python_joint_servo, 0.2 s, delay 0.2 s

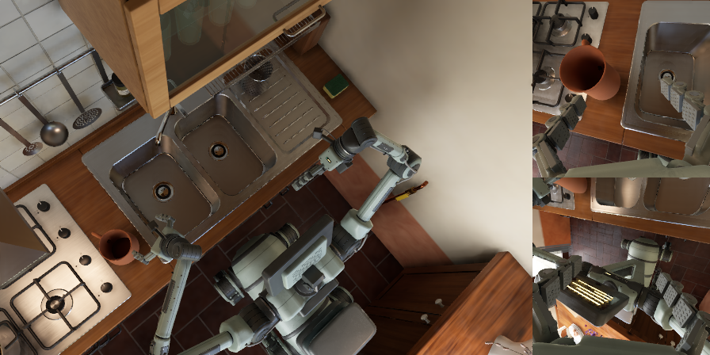R joints 160 45 -100 82 -21 108 -114, 323 -146 413, 1 48 -88, -6 -87 -48, 116. L joints 152 59 -115 115 -85 94 -111, 512 304 207, 54 23 -81, 35 -93 -3, 116. Torso joints 281. Camera 310 290 1548, 8 -29 -95, -64 -75 18
right.servo_j([2.799, 0.787, -1.753, 1.433, -0.371, 1.881, -1.986])
right.gripper.move(0.116)
left.servo_j([2.649, 1.028, -1.999, 2.016, -1.492, 1.648, -1.934])
left.gripper.move(0.116)
torso.move(0.281)

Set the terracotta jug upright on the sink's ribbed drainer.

right.servo_j([2.795, 0.786, -1.751, 1.430, -0.370, 1.883, -1.985])
left.servo_j([2.649, 1.226, -1.955, 2.284, -1.795, 1.716, -1.797])
